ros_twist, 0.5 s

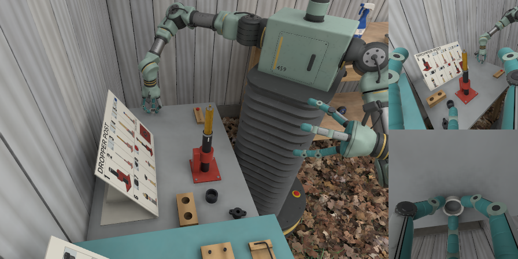R 252 -592 16, 0 0 -100, 7 -100 0, 29, tips 0 -23 146, 20 11 147, -20 11 146. L 438 130 385, 13 -99 -7, -91 -15 39, 142, tips 0 82 147, 71 -41 147, -71 -41 147. Base. Camera 1009 160 799, -63 -41 -66, -56 83 3

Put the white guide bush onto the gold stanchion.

right_twist: {linear: {x: 0.008, y: 0.020, z: 0.063}, angular: {x: 0.00, y: -0.01, z: 0.00}}
right_gripper: {position: 0.014}
right_thumb: {thumb_x: 0.000, thumb_y: 0.004, thumb_z: -0.001}
right_index: {index_x: -0.002, index_y: -0.001, index_z: -0.004}
right_middle: {middle_x: 0.004, middle_y: -0.002, middle_z: -0.002}
left_twist: {linear: {x: 0.000, y: 0.000, z: 0.000}, angular: {x: 0.00, y: 0.00, z: 0.00}}
left_gripper: {position: 0.142}
left_thumb: {thumb_x: 0.000, thumb_y: 0.000, thumb_z: 0.000}
left_index: {index_x: 0.000, index_y: 0.000, index_z: 0.000}
left_middle: {middle_x: 0.000, middle_y: 0.000, middle_z: 0.000}
cmd_vel: {linear: {x: 0.000, y: 0.000}, angular: {z: 0.000}}
